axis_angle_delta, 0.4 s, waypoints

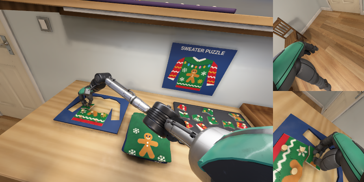R 702 -123 43, 4 3 -100, 77 63 5, 6, tips 15 35 124, 23 54 125, 6 56 125, -10 40 62, -21 40 56. L 300 520 166, 1 -1 -100, -91 -41 0, 96, tips 15 12 123, 21 -106 124, 4 -106 125, -13 -107 122, -28 -104 102. Base. Head -34 27. Camera 141 -51 495, 66 -50 -56, -55 -83 8

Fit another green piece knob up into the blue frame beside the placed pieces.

right position: 0.0 0.2 -0.7; gripper: 0.2; thumb: 0.0 0.2 -0.1; index: 0.0 -0.1 0.0; middle: 0.0 -0.2 -0.1; ring: 0.0 0.0 0.0; little: 0.0 0.0 0.0
left position: 0.0 0.0 0.0; rotation: 0.12 0.36 -0.93 0.8
base: 0.0 0.0 0.0
